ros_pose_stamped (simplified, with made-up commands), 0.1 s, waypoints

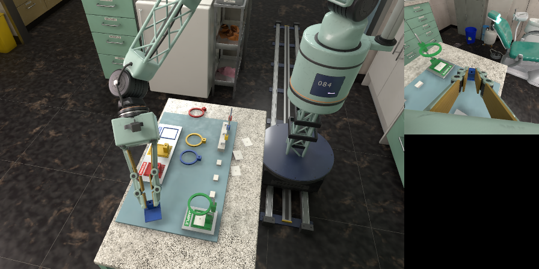R 905 -579 82, 70 35 -62, 38 -92 -9, 20. Base. Camera 1276 -342 788, -67 -15 -73, -21 98 0
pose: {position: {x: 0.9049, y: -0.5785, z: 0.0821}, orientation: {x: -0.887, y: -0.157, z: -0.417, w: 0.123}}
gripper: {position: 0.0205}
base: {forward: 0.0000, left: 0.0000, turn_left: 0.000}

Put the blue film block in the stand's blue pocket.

pose: {position: {x: 0.8657, y: -0.5795, z: 0.0886}, orientation: {x: -0.903, y: -0.059, z: -0.420, w: 0.068}}
gripper: {position: 0.0000}
